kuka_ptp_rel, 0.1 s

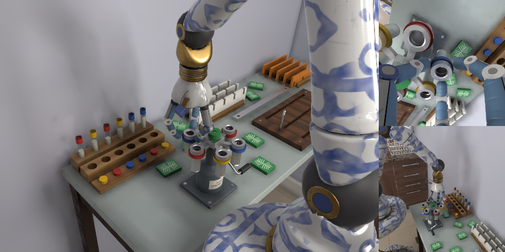R joints 7 15 -5 121 1 44 -11, 426 -72 171, 0 -1 -100, 100 -1 0, 39, tips 0 -28 146, 24 13 146, -23 13 146. Torso joints 534. Base. Camera -12 408 653, 55 -60 -58, -71 -70 5

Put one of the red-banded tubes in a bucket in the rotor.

PTP_REL {A1 -0.06, A2 -1.11, A3 -0.04, A4 -0.63, A5 -0.13, A6 1.73, A7 0.10}
GRIP(40.1)
